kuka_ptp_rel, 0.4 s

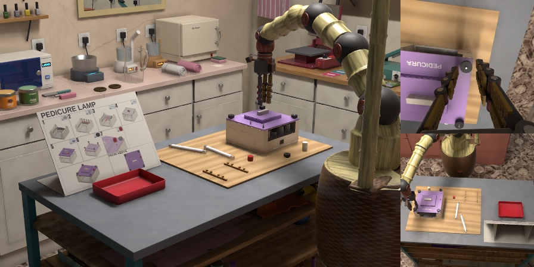R joints 29 48 12 52 0 67 149, 720 -385 160, 1 0 -100, 3 -100 0, 35. Torso joints 264. Base. Camera -692 1731 844, 61 -73 -31, -77 -64 0

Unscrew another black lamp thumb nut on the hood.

PTP_REL {A1 -0.06, A2 0.56, A3 0.64, A4 0.24, A5 0.00, A6 -1.43, A7 0.05}
